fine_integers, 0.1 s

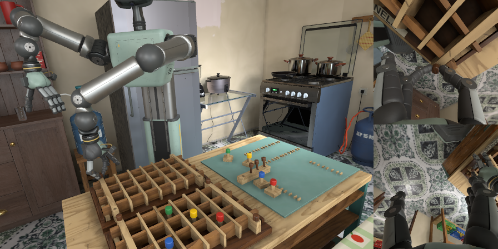R 484 -270 349, 0 0 -100, 0 100 0, 126, tips 0 -75 145, 23 74 147, 0 74 147, -23 74 147. L 513 -46 84, -6 0 -100, 99 -9 -6, 11, tips 0 15 144, 23 -87 141, 0 -14 146, -23 -78 145. Base. Camera 1210 512 542, -92 -24 -32, -23 97 -6
48436,-27043,34880,-11,-31400,-11,12610,0,-7532,14508,2303,7367,14672,0,7367,14672,-2303,7367,14672,51348,-4603,8414,-22909,-20835,702,1116,0,1510,14383,2303,-8711,14128,0,-1376,14627,-2303,-7793,14534,0,0,0

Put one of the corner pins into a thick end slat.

48434,-27055,34875,-10,-31398,3,12610,0,-7528,14510,2303,7360,14675,0,7360,14675,-2303,7360,14675,51353,-4644,8998,-22913,-20831,700,1193,0,1556,14350,2303,-8803,14133,0,-1448,14602,-2303,-7783,14542,2,-3,0
